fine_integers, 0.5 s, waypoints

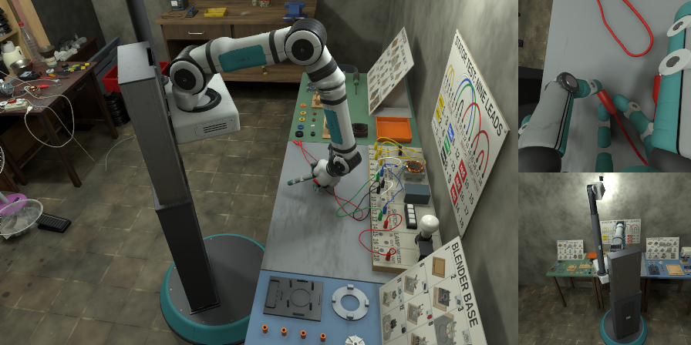R 433 -101 21, -16 58 -80, 20 -78 -60, 23, tips 0 -20 145, 107 -34 135, 12 15 145, -12 15 145, -105 -34 135. Base. Camera -13 -1097 1017, 17 74 -66, 96 -28 -7
43295,-10084,2111,-24854,-3224,1143,2256,0,-1951,14545,10667,-3449,13482,1194,1499,14515,-1188,1503,14526,-10515,-3420,13544,0,0,0

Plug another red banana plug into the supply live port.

43367,-10534,2244,-22175,-2903,1443,3022,0,-2140,14600,11453,-3691,12798,1316,1954,14729,-1339,1986,14733,-11285,-3667,12909,16,3,1
